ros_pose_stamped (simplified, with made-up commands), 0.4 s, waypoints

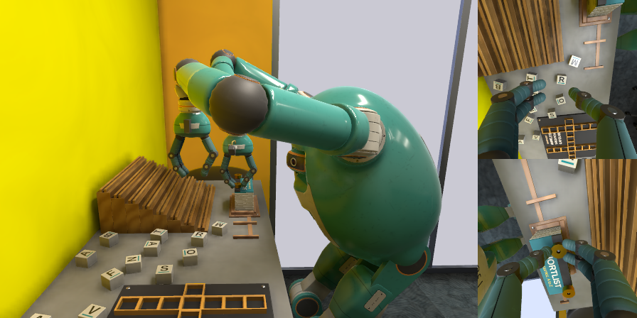R 325 -21 98, -1 -1 -100, 97 -22 -1, 15, tips 0 -17 145, 12 16 146, -12 16 146. L 445 131 182, 0 0 -100, -98 22 1, 35, tips 0 26 146, 12 -26 147, -12 -26 147. Base. Camera 378 946 414, -5 -97 -24, -100 6 -1
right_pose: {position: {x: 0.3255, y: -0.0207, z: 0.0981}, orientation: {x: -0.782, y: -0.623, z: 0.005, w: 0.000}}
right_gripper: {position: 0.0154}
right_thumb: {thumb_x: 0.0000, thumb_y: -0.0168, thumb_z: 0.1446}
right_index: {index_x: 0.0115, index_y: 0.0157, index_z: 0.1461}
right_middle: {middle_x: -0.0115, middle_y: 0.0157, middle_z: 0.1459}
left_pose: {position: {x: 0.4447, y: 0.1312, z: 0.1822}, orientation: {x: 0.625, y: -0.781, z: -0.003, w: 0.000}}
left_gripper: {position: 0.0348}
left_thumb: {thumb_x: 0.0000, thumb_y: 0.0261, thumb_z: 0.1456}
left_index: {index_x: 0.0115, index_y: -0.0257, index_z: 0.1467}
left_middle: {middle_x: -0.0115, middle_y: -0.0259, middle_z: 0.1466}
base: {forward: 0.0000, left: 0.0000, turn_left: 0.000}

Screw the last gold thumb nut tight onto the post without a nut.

right_pose: {position: {x: 0.3275, y: -0.0204, z: 0.0973}, orientation: {x: -0.971, y: -0.240, z: 0.004, w: -0.004}}
right_gripper: {position: 0.0002}
right_thumb: {thumb_x: 0.0000, thumb_y: -0.0008, thumb_z: 0.1377}
right_index: {index_x: 0.0115, index_y: 0.0037, index_z: 0.1419}
right_middle: {middle_x: -0.0115, middle_y: 0.0025, middle_z: 0.1410}
left_pose: {position: {x: 0.4449, y: 0.1308, z: 0.1822}, orientation: {x: 0.627, y: -0.779, z: -0.005, w: -0.006}}
left_gripper: {position: 0.0349}
left_thumb: {thumb_x: 0.0000, thumb_y: 0.0264, thumb_z: 0.1456}
left_index: {index_x: 0.0115, index_y: -0.0263, index_z: 0.1468}
left_middle: {middle_x: -0.0115, middle_y: -0.0256, middle_z: 0.1465}
base: {forward: -0.0004, left: 0.0000, turn_left: 0.000}
